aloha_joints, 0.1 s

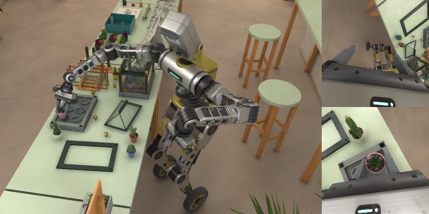R joints 72 58 -89 60 -68 43 -41, 600 -413 83, 51 29 -81, 50 -87 1, 50. L joints -34 118 50 83 -54 100 -163, 420 375 382, 0 -26 -97, 0 -97 26, 110. Torso joints 395. Base. Camera 994 979 1315, -48 -58 -66, -79 61 4
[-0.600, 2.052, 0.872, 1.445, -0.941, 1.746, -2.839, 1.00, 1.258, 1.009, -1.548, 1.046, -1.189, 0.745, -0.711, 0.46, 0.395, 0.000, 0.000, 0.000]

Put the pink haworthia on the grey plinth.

[-0.599, 2.051, 0.872, 1.446, -0.941, 1.746, -2.839, 1.00, 1.260, 1.015, -1.550, 1.056, -1.192, 0.744, -0.706, 0.37, 0.395, 0.000, 0.000, 0.000]
